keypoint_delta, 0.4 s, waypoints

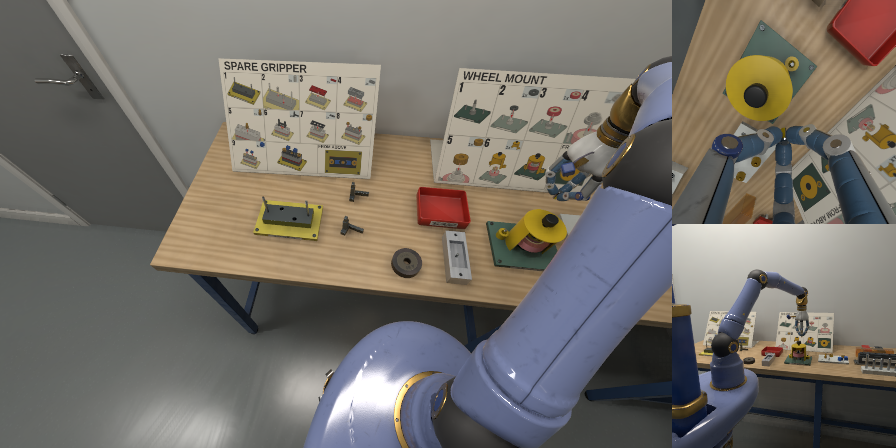R 495 498 414, 1 100 0, 2 0 100, 6, tips 0 -11 146, 10 5 146, -9 5 146. Base. Head 19 57. Camera 663, 0 83 55, 100 0 0

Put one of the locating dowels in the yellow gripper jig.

R351470532501501504494501493t500506497i492495495m509496495 B500500500
